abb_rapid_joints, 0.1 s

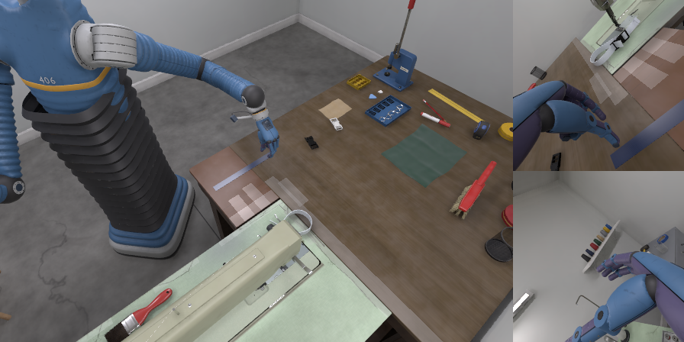R joints 42 -7 -3 108 19 -54 84, 848 -38 1350, 50 85 17, 86 -50 -1, 116, tips 15 -27 139, 23 111 142, 6 111 142, -11 112 137. L joints -50 11 72 129 52 -70 6, 64 754 856, 3 -2 -100, -72 -70 0, 17, tips 16 -17 145, 15 -64 142, 6 -35 80, -9 -32 71. Torso joints 435. Camera 878 860 1794, -60 -11 -79, -13 99 -4
T_ROB_R: MoveAbsJ [41.5,-7.0,-3.3,107.5,19.2,-53.8,83.8], vmax, fine, tool0;
T_ROB_R: g_MoveTo 116.2;
T_ROB_R: Set_thumb [15.0,-27.0,138.7];
T_ROB_R: Set_index [23.0,110.7,142.2];
T_ROB_R: Set_middle [6.1,111.0,142.1];
T_ROB_R: Set_ring [-10.5,111.5,137.5];
T_ROB_L: MoveAbsJ [-50.0,11.5,71.8,129.4,51.9,-70.4,6.4], vmax, fine, tool0;
T_ROB_L: g_MoveTo 17.3;
T_ROB_L: Set_thumb [16.1,-17.4,144.5];
T_ROB_L: Set_index [15.4,-64.1,142.0];
T_ROB_L: Set_middle [6.2,-35.3,80.2];
T_ROB_L: Set_ring [-8.7,-31.7,70.8];
Set_torso [434.6];

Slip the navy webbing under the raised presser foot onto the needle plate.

T_ROB_L: MoveAbsJ [-50.1,10.2,71.1,129.3,51.6,-69.3,5.4], vmax, fine, tool0;
T_ROB_L: g_MoveTo 15.0;
T_ROB_L: Set_thumb [15.3,-19.0,144.3];
T_ROB_L: Set_index [15.3,-64.3,142.4];
T_ROB_L: Set_middle [6.4,-33.9,80.4];
T_ROB_L: Set_ring [-8.7,-31.5,70.4];
